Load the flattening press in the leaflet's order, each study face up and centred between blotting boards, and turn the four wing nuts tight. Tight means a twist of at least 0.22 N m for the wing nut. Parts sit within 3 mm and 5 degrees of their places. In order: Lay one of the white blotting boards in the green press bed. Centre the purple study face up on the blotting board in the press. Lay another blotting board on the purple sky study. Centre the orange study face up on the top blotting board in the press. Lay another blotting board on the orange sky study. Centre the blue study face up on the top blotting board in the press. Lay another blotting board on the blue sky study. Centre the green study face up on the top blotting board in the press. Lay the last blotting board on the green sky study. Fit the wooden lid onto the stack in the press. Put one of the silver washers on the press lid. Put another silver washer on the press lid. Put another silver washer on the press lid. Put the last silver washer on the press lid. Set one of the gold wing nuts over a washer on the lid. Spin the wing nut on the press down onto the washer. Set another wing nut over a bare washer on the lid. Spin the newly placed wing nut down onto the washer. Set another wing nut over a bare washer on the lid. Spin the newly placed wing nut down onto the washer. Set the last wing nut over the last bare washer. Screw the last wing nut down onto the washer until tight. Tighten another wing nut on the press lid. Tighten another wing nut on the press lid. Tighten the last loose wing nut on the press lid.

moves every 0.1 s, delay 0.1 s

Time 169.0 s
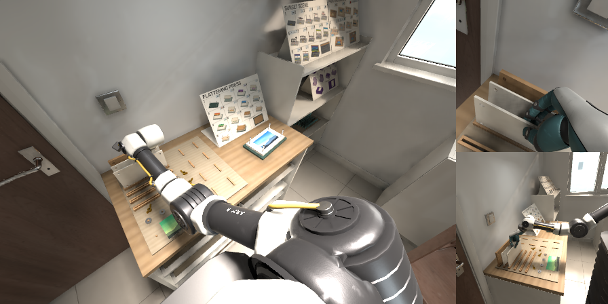C547 R410648376480597484437500578000t516539623i525552625m507553625r490540561l479540555e484606302 E460546

R521474509494510496500
R536478516489518494500r500501498l500501498
R550485521486525493500
R560488524484530493500r499501499
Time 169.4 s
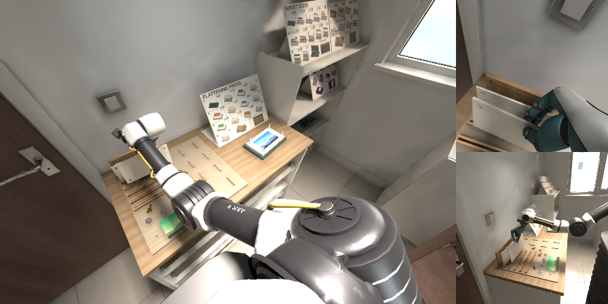C547 R418639380482596478449510585000t516539623i525552625m507553625r490541558l479540552e486605305 E460546

R563491523483534494500
R565490522483536496500
R566491520484537498500i495486493r500501499l500501500
R567492519485537501500
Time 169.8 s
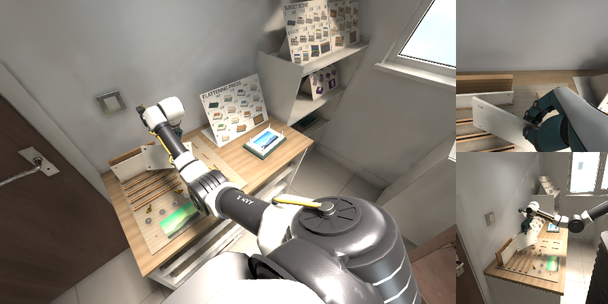C547 R443635389475591466493534594000t516539623i525552625m507553625r490542557l478541551e495606314 E460546

R568494519485537503500
R567495519486536505500
R566497519487534506500
R567497519488533508500
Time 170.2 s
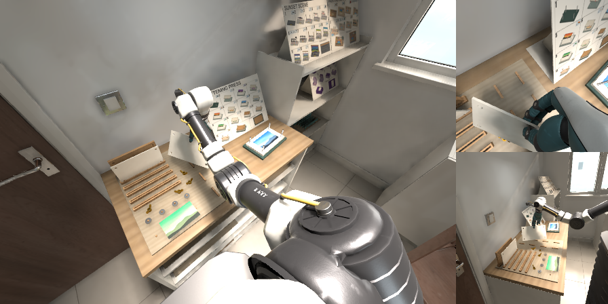C547 R466633396456583466533550580000t516539623i525552625m507553625r490543556l478542551e512607323 E460546

R566497519489531510500
R566497520489530511500
R565496521490530513500
R565496521491531515500
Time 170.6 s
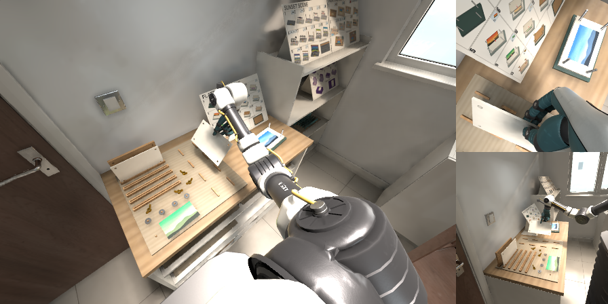C547 R496632406431570480557569545000t516539623i525552625m507553625r490543556l478542551e537606329 E460546

R564497522493532518500
R563498523494533519500
R561502523497535521500
R559506523500537521500
